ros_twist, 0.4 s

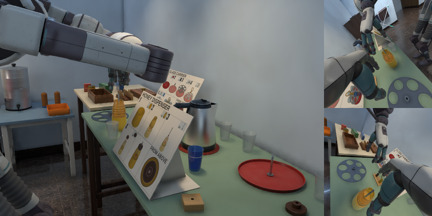R 462 404 244, 2 5 -100, 59 80 5, 119, tips 21 -14 152, 30 130 153, 5 130 155. L 490 595 230, 1 0 -100, -25 97 0, 74, tips 21 -11 153, 30 -105 155, 5 -106 155. Base. Camera 274 -1059 534, 27 92 -27, 96 -28 2

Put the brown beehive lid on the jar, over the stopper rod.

right_twist: {linear: {x: 0.096, y: -0.076, z: 0.035}, angular: {x: -0.01, y: 0.02, z: -0.19}}
right_gripper: {position: 0.100}
right_thumb: {thumb_x: 0.000, thumb_y: 0.037, thumb_z: 0.002}
right_index: {index_x: 0.001, index_y: -0.033, index_z: 0.003}
right_middle: {middle_x: 0.000, middle_y: -0.025, middle_z: 0.000}
left_twist: {linear: {x: 0.000, y: 0.000, z: 0.000}, angular: {x: 0.00, y: 0.00, z: 0.00}}
left_gripper: {position: 0.074}
left_thumb: {thumb_x: 0.000, thumb_y: 0.000, thumb_z: 0.000}
left_index: {index_x: 0.000, index_y: 0.000, index_z: 0.000}
left_middle: {middle_x: 0.000, middle_y: 0.000, middle_z: 0.000}
cmd_vel: {linear: {x: 0.000, y: 0.000}, angular: {z: 0.000}}
